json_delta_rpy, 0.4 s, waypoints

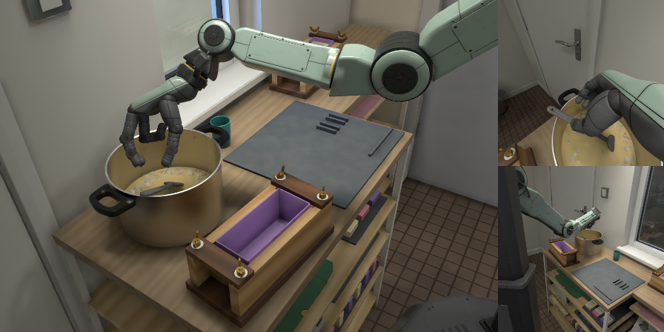R 791 -250 192, 19 53 -82, 94 -35 0, 36, tips 19 28 149, 31 83 150, 8 83 149, -13 49 80. Base. Camera 757 498 703, -17 -78 -60, -97 24 -4

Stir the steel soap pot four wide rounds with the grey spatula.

{"arm": {"position": {"x": -0.4, "y": -1.1, "z": 56.2}, "rotation": {"roll": 0.1, "pitch": 0.1, "yaw": 0.2}, "thumb": {"thumb_x": 0.0, "thumb_y": -0.3, "thumb_z": 0.0}, "index": {"index_x": 0.0, "index_y": -0.4, "index_z": -0.2}, "middle": {"middle_x": 0.0, "middle_y": 0.1, "middle_z": 0.0}, "ring": {"ring_x": 0.0, "ring_y": 0.0, "ring_z": 0.1}}, "base": {"forward": 0.1, "left": 0.0, "turn_left": 0.0}}
